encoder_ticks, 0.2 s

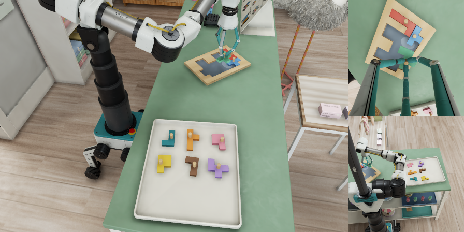R joints 69 10 -76 89 68 -99 122, 574 75 917, 0 0 -100, 67 -74 0, 7, tips 0 -9 197, 9 5 198, -9 5 198. Torso joints 412. Base. Camera 573 -977 1660, -15 65 -75, 98 19 -3
2831,2162,1186,3060,2820,920,3436,7,0,-9,197,9,5,198,-9,5,198,412,0,0,2048

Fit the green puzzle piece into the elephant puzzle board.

2812,2087,1167,2982,2787,948,3477,14,0,7,191,-15,-7,187,15,-9,186,412,0,0,2048
